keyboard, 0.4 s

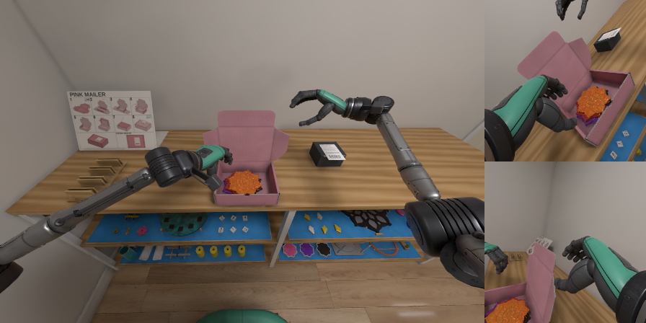R 188 244 511, -80 59 6, -46 -69 56, 52, tips 15 13 124, 21 80 125, 4 81 125, -13 81 122, -27 83 109. L -63 371 371, 16 94 30, -46 34 -82, 58, tips 15 -10 124, 21 -83 126, 4 -84 126, -13 -84 121, -28 -86 109. Base. Head 0 37. Camera 547, 0 67 74, 100 0 0

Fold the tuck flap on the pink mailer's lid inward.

R> a27 r1 w8 q1 L> d30 f20 w29 i6 q3 l3 z15 thumb 0 10 0 index 0 -10 0 middle 0 -10 0 ring 0 -9 -1 little 1 -7 -1
